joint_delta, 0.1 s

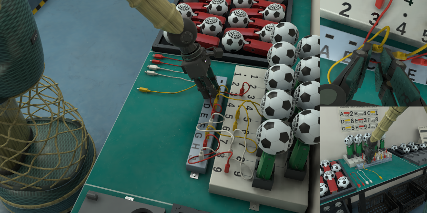R joints 142 0 3 101 -24 -19 34, 851 -215 61, 40 -8 -91, -19 -98 1, 17. Torso joints 517. Camera 798 -1071 889, -9 68 -73, 100 8 -5

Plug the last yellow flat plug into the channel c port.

R503500500501500500500510
